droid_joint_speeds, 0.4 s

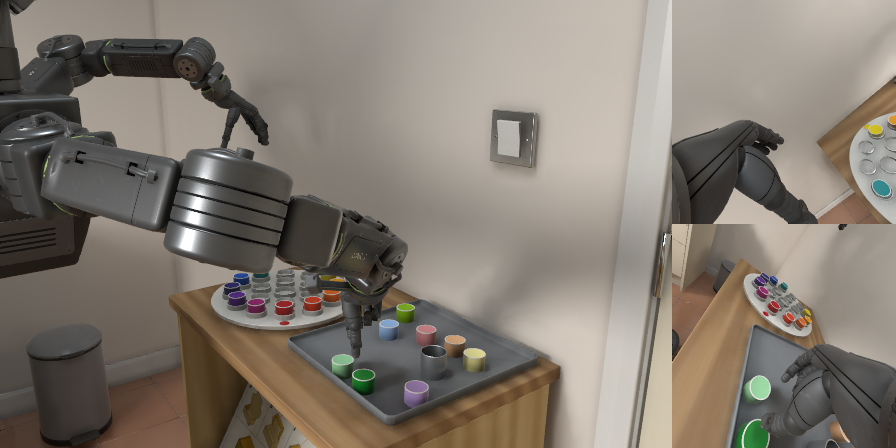R joints 96 79 -119 109 113 -38 -48, 440 -304 69, 0 1 -100, 49 87 1, 28, tips 13 11 105, 12 67 106, 5 37 62, -8 34 55, -18 33 50. L joints 129 54 -116 111 82 -67 59, 535 215 304, 0 0 -100, -100 0 0, 81, tips 13 10 103, 18 -89 104, 3 -90 105, -11 -90 102, -24 -88 86. Torso joints 742. Base. Camera -52 -960 481, 55 79 -27, 82 -58 -1

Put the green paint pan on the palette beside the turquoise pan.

[-0.12, 0.02, 0.03, -0.12, 0.14, 0.02, -0.24, 0.65, 0.000, 0.000, 0.000, 0.000, 0.000, 0.000, 0.000, 0.000, 0.000, 0.000, 0.000, 0.000, 0.000, 0.000, 0.000, 0.00, 0.00, 0.00, 0.00, 0.00, 0.00, 0.00, 0.00, 0.000, 0.000, 0.000, 0.000, 0.000, 0.000, 0.000, 0.000, 0.000, 0.000, 0.000, 0.000, 0.000, 0.000, 0.000, 0.000, 0.000, 0.000, 0.000]
